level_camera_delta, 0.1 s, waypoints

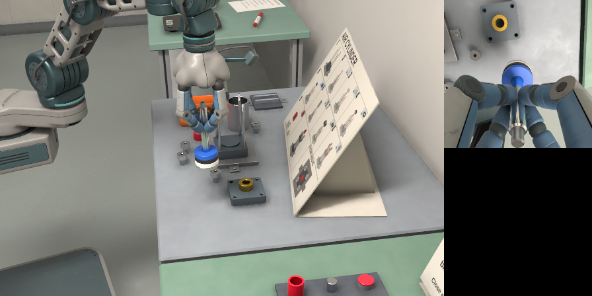R -57 562 1059, 0 100 -1, -72 0 -70, 10, tips 0 -14 155, 14 0 156, 0 14 156, -15 0 156. Base. Camera 767, -2 51 86, 100 4 0

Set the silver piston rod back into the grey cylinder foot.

R493443575501459500490t500517490i473500482m500472481r528500482
